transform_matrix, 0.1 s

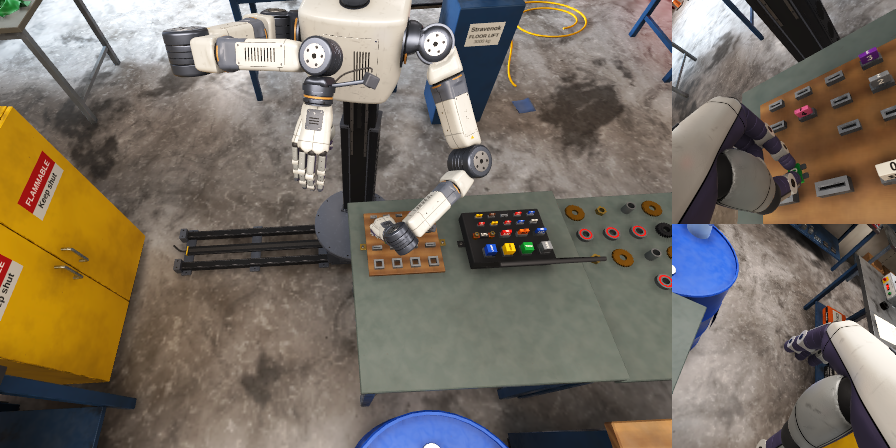R 521 19 1380, 0 0 -100, 100 0 0, 96, tips 15 -12 123, 21 106 124, 4 106 125, -13 107 122, -28 104 102. L 436 183 934, 0 0 -100, 87 49 0, 0, tips 15 -39 124, 17 -56 125, 7 -44 65, -10 -40 58, -21 -41 53. Base. Camera 1023 181 2019, -48 -14 -86, -21 98 -4
right matrix: 0.001 1.000 0.000 0.521 1.000 -0.001 0.001 0.019 0.001 0.000 -1.000 1.380; gripper: 0.096; thumb: 0.015 -0.012 0.123; index: 0.021 0.106 0.124; middle: 0.004 0.106 0.125; ring: -0.013 0.107 0.122; little: -0.028 0.104 0.102
left matrix: -0.493 0.870 0.001 0.436 0.870 0.493 -0.004 0.183 -0.004 -0.001 -1.000 0.934; gripper: 0.000; thumb: 0.015 -0.039 0.124; index: 0.017 -0.056 0.125; middle: 0.007 -0.044 0.065; ring: -0.010 -0.040 0.058; little: -0.021 -0.041 0.053
base: 0.000 0.000 0.000

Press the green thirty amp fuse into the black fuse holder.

right matrix: 0.001 1.000 0.000 0.521 1.000 -0.001 0.000 0.019 0.000 0.000 -1.000 1.380
left matrix: -0.523 0.852 0.018 0.441 0.852 0.523 -0.027 0.183 -0.032 0.001 -0.999 0.937; thumb: 0.017 -0.049 0.120; index: 0.018 -0.046 0.121; middle: 0.007 -0.044 0.063; ring: -0.010 -0.041 0.058; little: -0.020 -0.040 0.053
